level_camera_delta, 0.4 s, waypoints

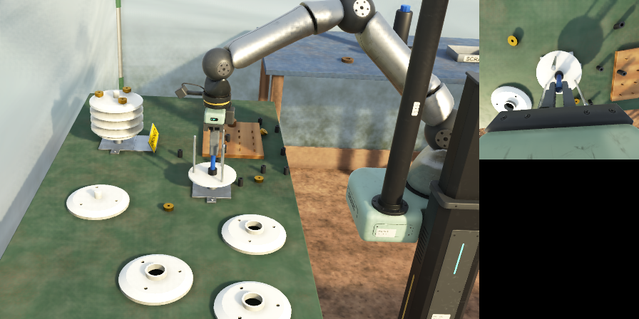R -23 655 1276, 0 100 0, 4 0 100, 12. Base. Camera 774, 3 47 88, 100 -6 0

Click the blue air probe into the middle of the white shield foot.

R500511500499500500488 B500500500
